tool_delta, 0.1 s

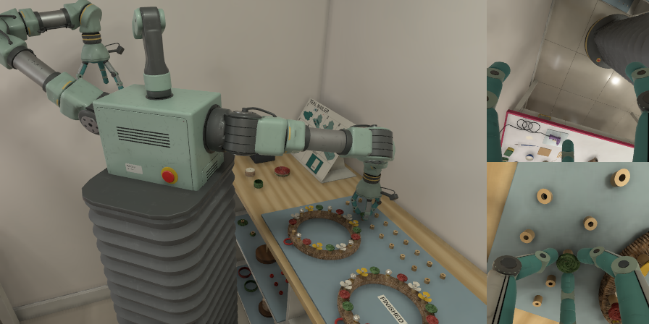R 454 797 1054, 0 100 0, -95 0 -30, 29, tips 0 -22 147, 19 11 147, -20 11 147. L -508 339 1204, 0 100 0, 94 0 -34, 142, tips 0 82 147, 71 -41 147, -71 -41 147. Base. Camera 1657, 0 48 88, 100 1 0

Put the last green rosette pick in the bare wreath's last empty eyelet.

R500500500500500500484t500506498i493496498m507496497 L500500500500500500500 B500500500
